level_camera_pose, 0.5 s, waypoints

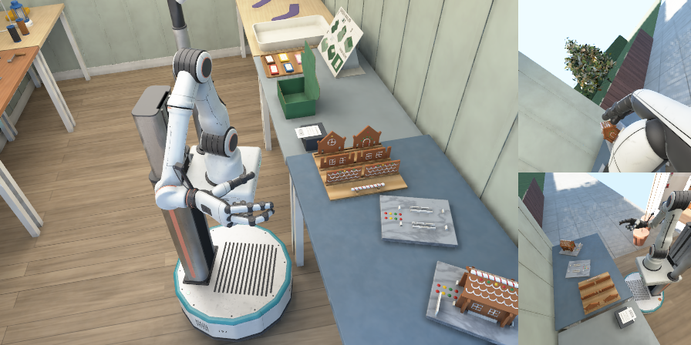R -70 872 849, 93 -1 36, 36 2 -93, 132, tips 21 -11 176, 34 140 180, 9 144 178, -14 57 94, -30 55 85. Base. Camera 1218, -5 68 73, 100 8 0
R482718462593499536536502407132t500500500i500500500m500500500r500500500l500500500 B500500500

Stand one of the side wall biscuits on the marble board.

R491704473578518561559514420089t500524500i500482499m500476500
